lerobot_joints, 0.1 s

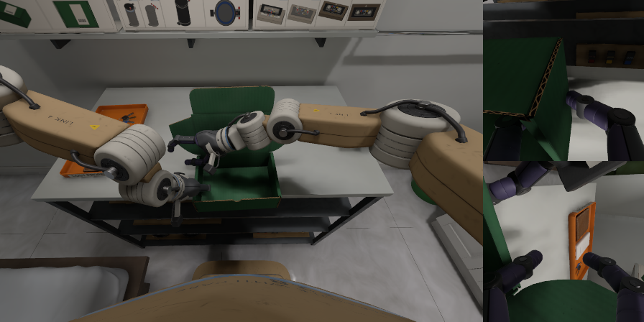R joints 77 4 -96 78 -22 2 74, 419 170 891, 10 85 -51, 6 51 86, 46, tips 0 -32 146, 0 30 147. L joints 90 19 -111 126 -69 -41 105, 358 129 804, 42 -16 -89, 2 98 -17, 4, tips 0 10 144, 0 -11 145. Torso joints 452. Base. Head 0 54. Camera 96 1 1312, 58 0 -81, 0 -100 0
{"right_j1.pos": 77.5, "right_j2.pos": 3.9, "right_j3.pos": -96.1, "right_j4.pos": 77.7, "right_j5.pos": -22.0, "right_j6.pos": 1.7, "right_j7.pos": 74.0, "right_grip.pos": 36, "right_thumb_x.pos": 0.0, "right_thumb_y.pos": -32.4, "right_thumb_z.pos": 146.2, "right_index_x.pos": 0.0, "right_index_y.pos": 30.2, "right_index_z.pos": 147.0, "left_j1.pos": 90.2, "left_j2.pos": 19.5, "left_j3.pos": -111.5, "left_j4.pos": 126.4, "left_j5.pos": -69.4, "left_j6.pos": -41.2, "left_j7.pos": 104.7, "left_grip.pos": 3, "left_thumb_x.pos": 0.0, "left_thumb_y.pos": 9.5, "left_thumb_z.pos": 144.0, "left_index_x.pos": 0.0, "left_index_y.pos": -10.9, "left_index_z.pos": 144.9, "t1.pos": 452.1, "forward.pos": 0.0, "left.pos": 0.0, "turn_left.pos": 0.0, "pan.pos": -0.1, "tilt.pos": 54.1}

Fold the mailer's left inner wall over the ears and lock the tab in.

{"right_j1.pos": 78.9, "right_j2.pos": 8.1, "right_j3.pos": -96.4, "right_j4.pos": 83.2, "right_j5.pos": -21.0, "right_j6.pos": 1.4, "right_j7.pos": 75.3, "right_grip.pos": 50, "right_thumb_x.pos": 0.0, "right_thumb_y.pos": -49.2, "right_thumb_z.pos": 146.5, "right_index_x.pos": 0.0, "right_index_y.pos": 29.2, "right_index_z.pos": 147.0, "left_j1.pos": 93.2, "left_j2.pos": 14.4, "left_j3.pos": -114.0, "left_j4.pos": 125.7, "left_j5.pos": -71.8, "left_j6.pos": -38.9, "left_j7.pos": 111.5, "left_grip.pos": 0, "left_thumb_x.pos": 0.0, "left_thumb_y.pos": -16.4, "left_thumb_z.pos": 128.2, "left_index_x.pos": 0.0, "left_index_y.pos": 29.1, "left_index_z.pos": 114.9, "t1.pos": 451.1, "forward.pos": 0.0, "left.pos": 0.2, "turn_left.pos": 0.0, "pan.pos": -0.1, "tilt.pos": 54.1}
